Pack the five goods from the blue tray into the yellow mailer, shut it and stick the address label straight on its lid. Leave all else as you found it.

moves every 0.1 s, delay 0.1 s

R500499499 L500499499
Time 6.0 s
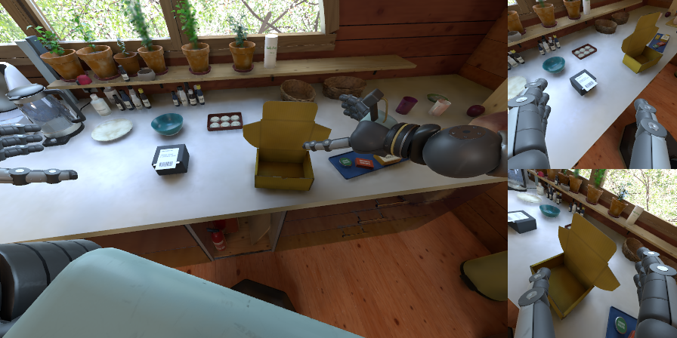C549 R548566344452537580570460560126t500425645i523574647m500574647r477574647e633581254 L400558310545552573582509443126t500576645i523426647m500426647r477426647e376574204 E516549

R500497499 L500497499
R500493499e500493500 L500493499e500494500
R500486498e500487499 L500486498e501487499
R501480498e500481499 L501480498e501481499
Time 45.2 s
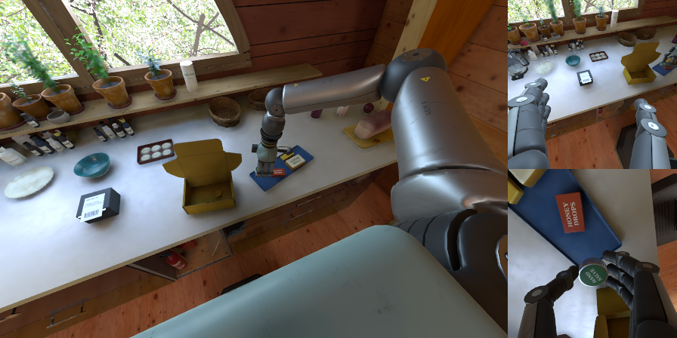C551 R509642365489599502501502400040t500471645i523524646m500529647r477527646e579539340 L373556233491552585599509505126t500576645i523426647m500426647r477426647e419572134 E479551

R471490471507515506500r500497499
R468491473505515505500t500508498i500498500m500492498r500496499
R463493476502516503500e463495508
R459495480500517502500
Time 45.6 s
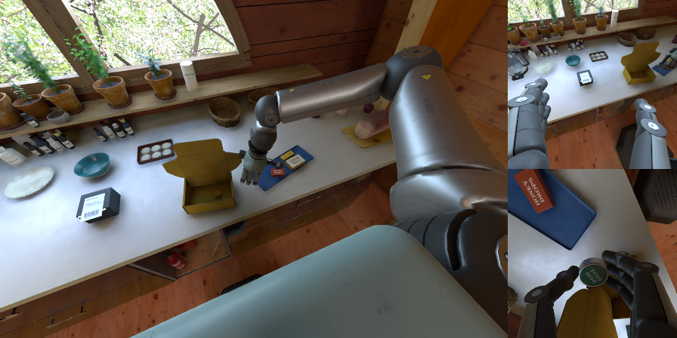C551 R496637353483597516477512403040t500472645i523523646m500529647r477527646e576538342 L373556233491552585599509505126t500576645i523426647m500426647r477426647e418572134 E479551

R455497485498518501500
R455498489495517500500
R455500492493516500500t500507499i500501500r500497500
R455500496492516499500t500506499m500493499
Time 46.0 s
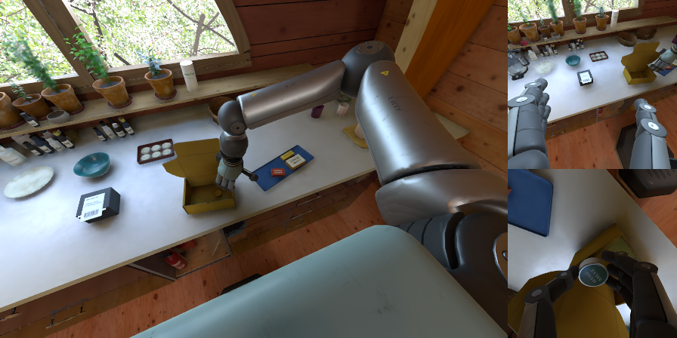C551 R477635346486598517453509412039t500472645i523522646m500529647r477527646e554538344 L373556233491552585599509505126t500576645i523426647m500426647r477426647e419572134 E479551

R457501498491515499500
R460501499492513499500i500501500e456504492
R471502500494509499500e468504493
R482500501496506500500e480504495
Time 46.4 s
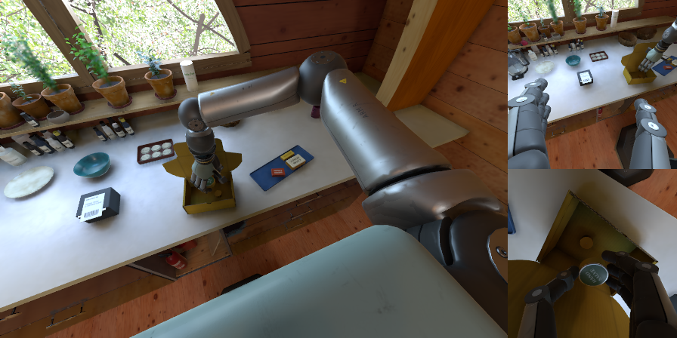C551 R458637345491599507434499425040t500472645i523523646m500529647r477527647e533541342 L374556233491552585599509505126t500576645i523426647m500426647r477426647e419572134 E479551

R493500500
hold
hold
R501499500
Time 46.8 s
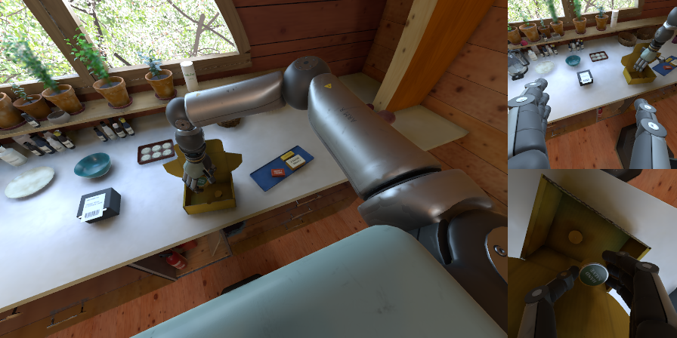C551 R453637345492600504430497428040t500472645i523523646m500529647r477527647e528542341 L374557233491552585599509505126t500576645i523426647m500426647r477426647e419573134 E479551

R501500500
R504506501
R507514503500499500500
R507527503
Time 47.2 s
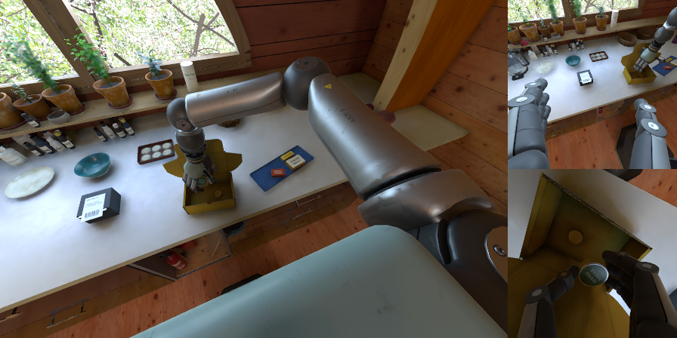C551 R453639346491600504430497428040t500471645i523523646m500529647r477527647e529543341 L374557233492552585600509505126t500576645i523426647m500426647r477426647e419573134 E479551

R505537502500499500500
R502537501
R501529500
R501519499t500508498i500499500m500492498
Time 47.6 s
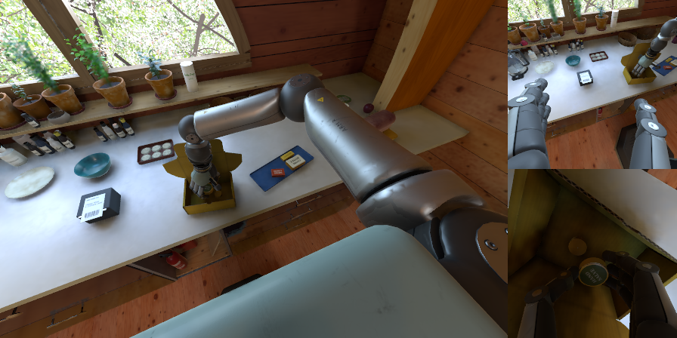C551 R454653347492600503431497427040t500471645i523523646m500529647r477527647e528552341 L374557233491552585599509504126t500576645i523426647m500426647r477426647e419572134 E479551

R501512499t500506499m500494499
R501505499t500502500i500499500m500498500r500499500
Rt500499500i500501500m500501500r500501500
R502500500i500502500
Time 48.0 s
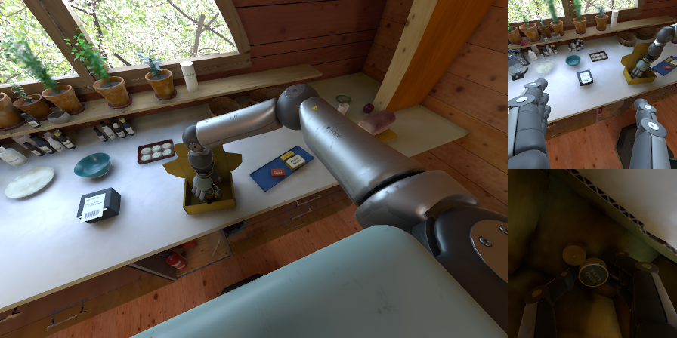C551 R454659347492600504432497427040t500471645i523523646m500529647r477527647e527556341 L374557233492552585599509504126t500576645i523426647m500426647r477426647e419573134 E479551

Rt500499500m500501500r500501500
Rt500498500i500502500m500501500r500501500
Rt500496500i500504500m500503500r500504500
Rt500492500i500509501m500507500r500507500
Rt500489500i500511501m500507500r500508500
Rt500489500m500504500
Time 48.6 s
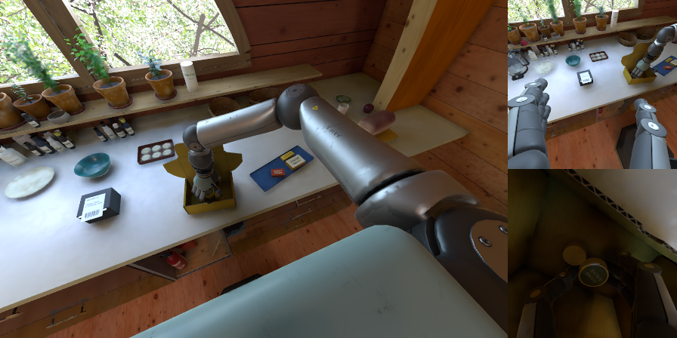C551 R455659347492600504432497427047t500469645i523527646m500533647r477531647e527556341 L374557233492552585599509505126t500576645i523426647m500426647r477426647e419573134 E479551

Rt500490500i500506500r500503500
Ri500505500
R501498499m500499500
R501491499t500498500i500502500
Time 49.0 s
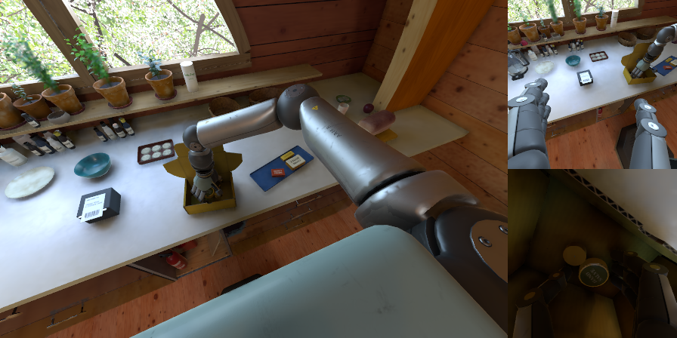C551 R455659347492600504432497427061t500458645i523536647m500537647r477536647e527556341 L374557233492552585599509504126t500576645i523426647m500426647r477426647e419573134 E479551

R501481500t500505500i500498500m500497500r500498500
R501466500t500510499i500495499m500496499r500496499e504478502
R502455500t500501500i500503500m500504500r500505500e507471502
R508451500501500501500t500494500i500508500m500509500r500509500e513469502
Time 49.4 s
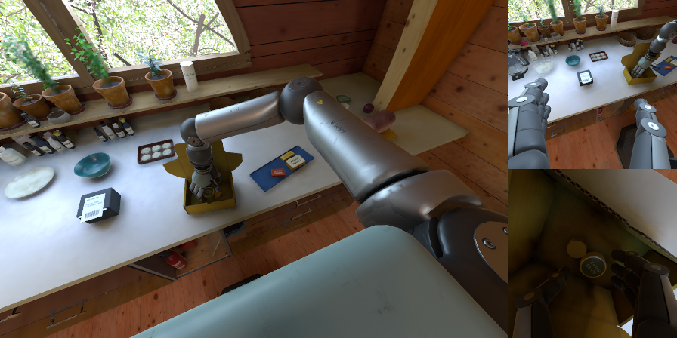C551 R455651347491600504431497427057t500460645i523536646m500535647r477535647e528550341 L374557233492552585599509504126t500576645i523426647m500426647r477426647e419572134 E479551

R517454501503501501500t500488500i500513500m500513500r500513500
R534471503507503502500t500487500i500513500m500513500r500513500
R548487505510504503500t500489500i500510500m500510500r500510500
R555496506510503504500
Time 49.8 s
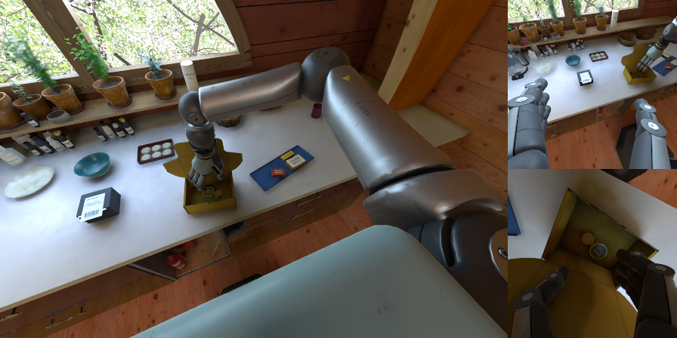C551 R462633348490599510430500429075t500453645i523546646m500546647r477546647e540539343 L374556233492552585600509504126t500576645i523426647m500426647r477426647e419572134 E479551

R555497506511503504500t500496500
R555498507511504504500e554497497
R553499509509504503500e553497493
R552501514506504502500
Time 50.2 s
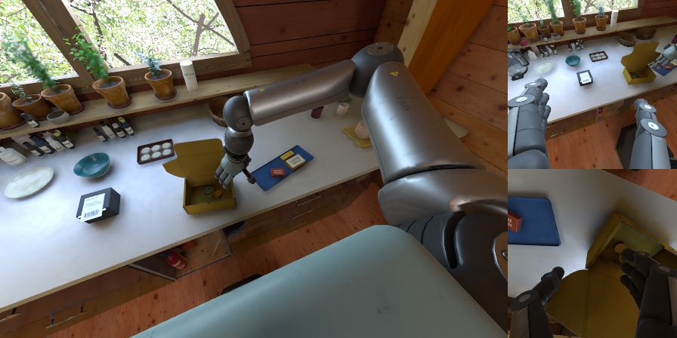C551 R485632351484595526426506433087t500447645i523551647m500552647r477552647e564538344 L373556233492552585600509504126t500576645i523426647m500426647r477426647e419572134 E479551

R550503520504504501500
R547505525502504500500
R545508529499504499500
R542509533496504499500e534506485
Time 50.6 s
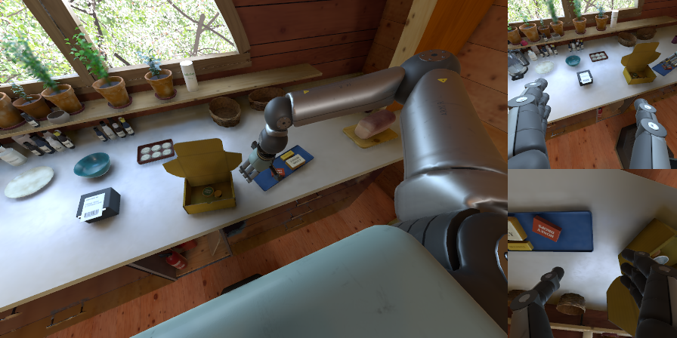C551 R507633360484593534422509438087t500446645i523552647m500552647r477552647e586540338 L373556233492552585600509504126t500576645i523426647m500426647r477426647e418572134 E479551

R539510536494503498500e523505489
R535511538493503498500e512504494
R533513540492503497500e500502500
R530513543490503497500
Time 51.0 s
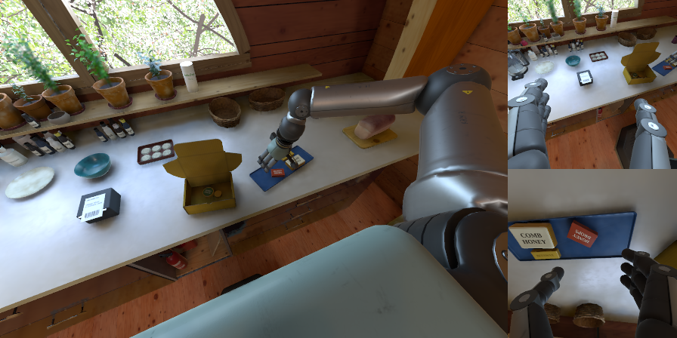C551 R524638375488596526419506441087t500446645i523552647m500552647r477552647e597543333 L373557233492552585599509504126t500576645i523426647m500426647r477426647e418573134 E479551

R528513543489503497500
R527514542489503496500
R525513541490502496500
R519509531492502497500
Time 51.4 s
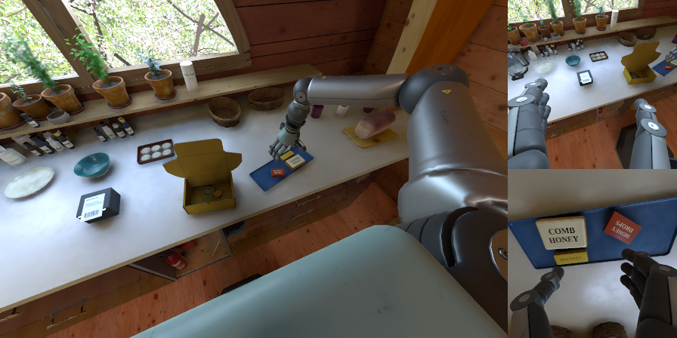C551 R537644394494599510417501444087t500446645i523552647m500552647r477552647e589545338 L373556233491552585599509504126t500576645i523426647m500426647r477426647e418572134 E479551

R513506520495502498500
R507502509
hold
hold
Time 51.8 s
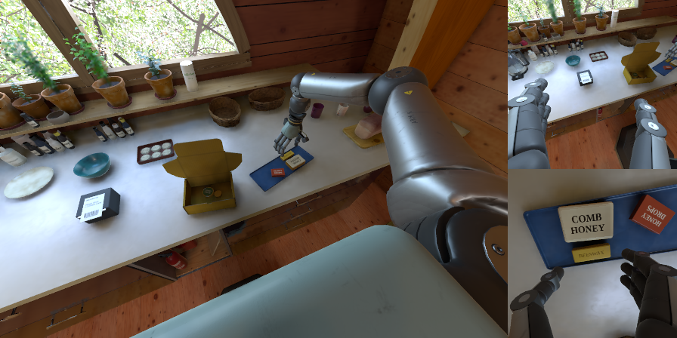C551 R543648403497600501416498446087t500446645i523552647m500552647r477552647e578548341 L373556233491552585599509505126t500576645i523426647m500426647r477426647e419572134 E479551

hold
R500507500
R499515500
R499520499
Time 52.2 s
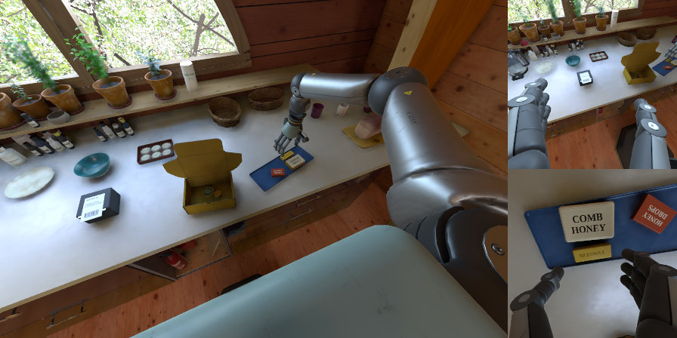C551 R543649404497600502416498446087t500446645i523552647m500552647r477552647e577548342 L373556233491552585599509505126t500576645i523426647m500426647r477426647e418572134 E479551

R500519499
R501516499
R500512499
R500507499
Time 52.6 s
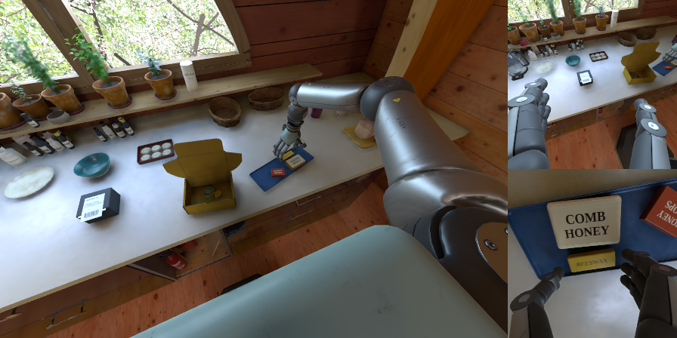C551 R543657403497600502416498446087t500446645i523552647m500552647r477552647e576553342 L373556233491552585599509504126t500576645i523426647m500426647r477426647e419572134 E479551

hold
hold
Rt500504500i500498500m500499500r500499500
Rt500508500i500494500m500496500r500495500
Rt500511500i500491500m500492500r500492500
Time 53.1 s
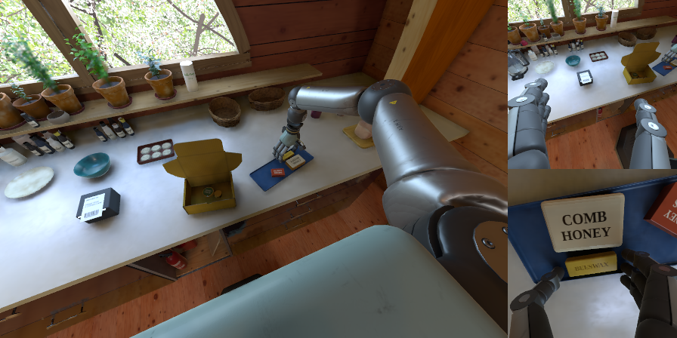C551 R542659403497600502416499446086t500448645i523551646m500551647r477551647e575554342 L373556233491552585599509504126t500576645i523426647m500426647r477426647e419572134 E479551

Rt500510500i500489500m500490500r500489500
Ri500495500m500491500r500495500
Rt500496500i500495500m500501500r500495500
Rt500496500i500499500m500500499r500500499
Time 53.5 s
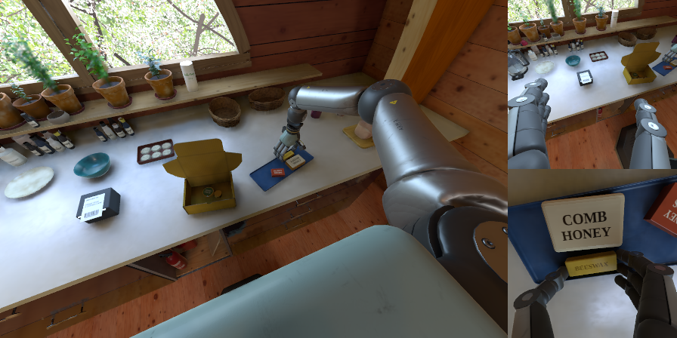C551 R542659403497600502416499446072t500455645i523543647m500544647r477542647e575554342 L373556233491552585599509505126t500576645i523426647m500426647r477426647e419572134 E479551

Rt500501500i500498500m500498500r500498500
Rt500506500i500496500m500496500r500498500
Rt500509500i500493500m500493500r500495500
R501498500t500509500r500495500
R501492500i500492500m500493500r500495500
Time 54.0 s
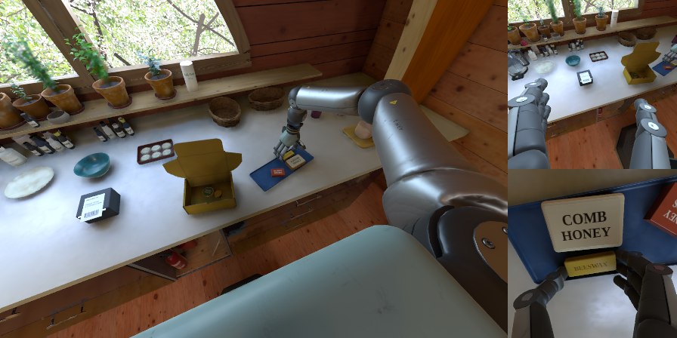C551 R542659403497600502416499446071t500454645i523541647m500543647r477540646e575554342 L373556233491552585599509504126t500576645i523426647m500426647r477426647e419572134 E479551

R500485499t500509499m500493499
R500473499m500492499e505483500
R498464495501501501500i500493499e511478496
R491465482504503502500r500499500e529478490
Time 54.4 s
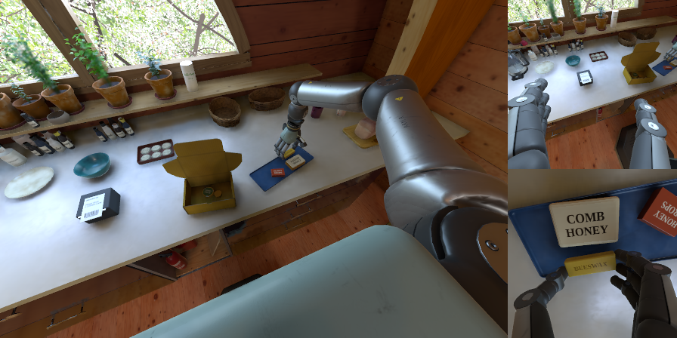C551 R542653403497600502416499446070t500455645i523540647m500543647r477535647e577550342 L373556233491552585599509504126t500576645i523426647m500426647r477426647e419572134 E479551

R484472467507505504500
R479479459509506505500
R477488455510506506500
R475492454510506507500
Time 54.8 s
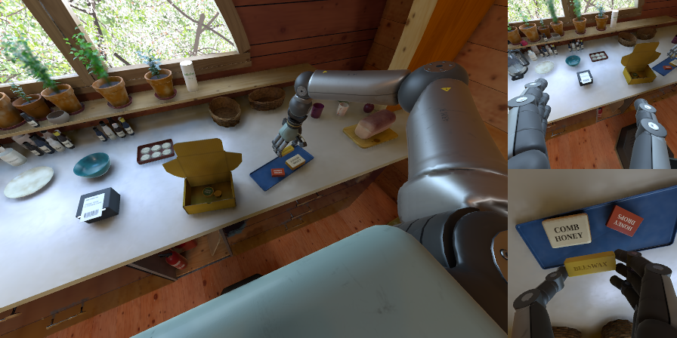C551 R536640392492599512412499452070t500454645i523540647m500542647r477535647e592543336 L373556233492552585599509504126t500576645i523426647m500426647r477426647e418572134 E479551

R474493454509506506500
R472493455508506505500
R470493457507507505500e495498503
R466494460505507504500e481495511
